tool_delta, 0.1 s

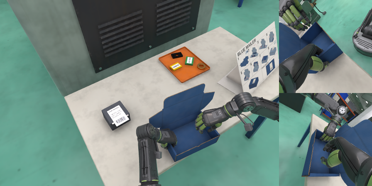R 260 865 469, -14 99 0, -98 -14 -12, 26, tips 16 29 123, 21 68 124, 4 73 124, -12 74 122, -27 76 109. L 84 958 433, 0 100 1, -95 1 -30, 3, tips 15 -41 123, 20 -60 125, 5 -59 124, -13 -58 121, -27 -57 108. Base. Camera 989, -5 77 63, 100 6 0

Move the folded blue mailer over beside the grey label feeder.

R480478505507502482512t500490501i500506501m500500501r500499500l500500500 L500500500500500500497t504470484i500518493m500509496r500502499l500500500 B500500500
